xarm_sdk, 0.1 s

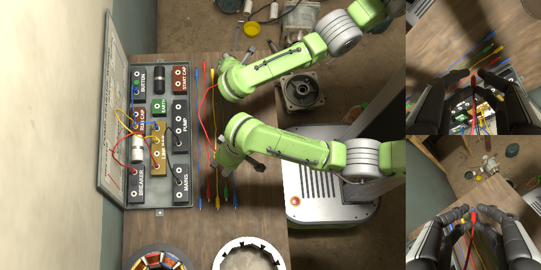R 425 -166 108, -5 -61 -79, -84 45 -30, 13, tips 18 -14 147, 18 14 147, -18 9 146, -18 -9 147. L 464 137 127, 14 -3 -99, 61 79 6, 13, tips 18 14 147, 18 -14 147, -18 -8 146, -18 9 145. Base. Camera 513 462 1274, 1 -33 -94, -100 2 -2
right.set_servo_cartesian([424.5, -165.7, 107.6, -159.1, -32.4, -129.7])
right.set_gripper_position(85)
right.move_thumb(18.4, -14.3, 146.8)
right.move_index(18.4, 14.2, 146.5)
right.move_middle(-18.4, 8.9, 146.3)
right.move_ring(-18.4, -8.8, 146.6)
left.set_servo_cartesian([463.7, 137.4, 127.4, 176.4, 7.5, 141.8])
left.set_gripper_position(86)
left.move_thumb(18.4, 14.4, 146.9)
left.move_index(18.4, -14.3, 146.6)
left.move_middle(-18.4, -7.7, 145.6)
left.move_ring(-18.4, 9.1, 145.4)
base.move(0.0, 0.0, 0.0)

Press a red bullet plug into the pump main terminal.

right.set_servo_cartesian([441.2, -142.1, 114.3, -161.6, -21.1, -136.4])
right.set_gripper_position(86)
right.move_index(18.4, 14.1, 146.6)
right.move_middle(-19.4, -2.0, 141.9)
right.move_ring(-22.4, 0.2, 143.1)
left.set_servo_cartesian([486.4, 126.7, 133.8, 177.8, 11.6, 155.6])
left.set_gripper_position(87)
left.move_index(18.4, -14.3, 146.7)
left.move_middle(-18.4, 14.0, 132.9)
left.move_ring(-18.4, -3.8, 140.3)
base.move(-0.1, 0.0, 0.0)
